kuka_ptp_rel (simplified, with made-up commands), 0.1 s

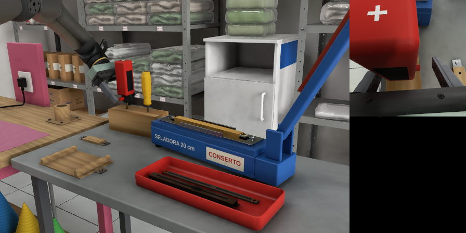R joints 1 73 16 46 -57 87 -53, 710 -83 916, -16 -69 -71, -97 23 0, 80. Torso joints 577. Base. Camera -240 -616 1169, 89 34 -29, 35 -94 -3

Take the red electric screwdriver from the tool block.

PTP_REL {A1 0.39, A2 -1.42, A3 0.50, A4 -0.63, A5 0.86, A6 0.75, A7 -1.59}
